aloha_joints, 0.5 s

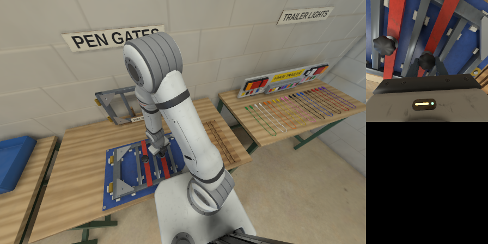R joints -28 28 142 -2 10 2, 345 149 73, 0 -1 -100, 47 -88 1, 40. Torso joints 599. Base. Camera -4 126 776, 60 -20 -78, -31 -95 0
[-0.485, 0.494, 2.481, -0.037, 0.167, 0.037, 0.37, 0.599, 0.000, 0.000, 0.000]

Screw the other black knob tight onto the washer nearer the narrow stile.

[-0.480, 0.496, 2.477, 0.011, 0.167, 1.194, 0.28, 0.599, 0.000, 0.000, 0.000]
